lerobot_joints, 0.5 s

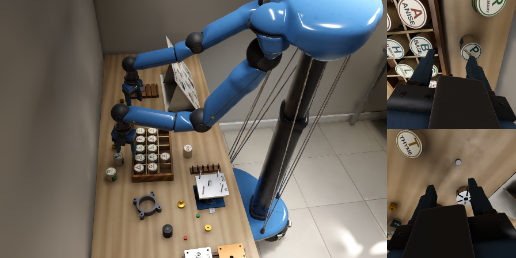R joints -20 52 25 0 -78 47, 653 -6 947, 0 0 -100, -45 -89 0, 59. L joints 10 24 74 0 -98 84, 573 304 935, -1 0 -100, 100 7 -1, 59. Torso joints 804. Base. Camera 119 1153 2017, 13 -69 -71, -97 -23 5
{"right_j1.pos": -20.1, "right_j2.pos": 52.3, "right_j3.pos": 25.1, "right_j4.pos": 0.0, "right_j5.pos": -77.6, "right_j6.pos": 46.9, "right_grip.pos": 63, "left_j1.pos": 10.1, "left_j2.pos": 24.2, "left_j3.pos": 73.6, "left_j4.pos": -0.2, "left_j5.pos": -98.0, "left_j6.pos": 83.6, "left_grip.pos": 63, "t1.pos": 804.0, "forward.pos": 0.0, "left.pos": 0.0, "turn_left.pos": 0.0}

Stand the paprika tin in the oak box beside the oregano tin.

{"right_j1.pos": -20.1, "right_j2.pos": 52.0, "right_j3.pos": 25.7, "right_j4.pos": 0.0, "right_j5.pos": -78.0, "right_j6.pos": 46.9, "right_grip.pos": 63, "left_j1.pos": 10.3, "left_j2.pos": 31.5, "left_j3.pos": 61.2, "left_j4.pos": -0.2, "left_j5.pos": -92.4, "left_j6.pos": 90.5, "left_grip.pos": 63, "t1.pos": 804.1, "forward.pos": -0.1, "left.pos": -0.1, "turn_left.pos": 0.0}
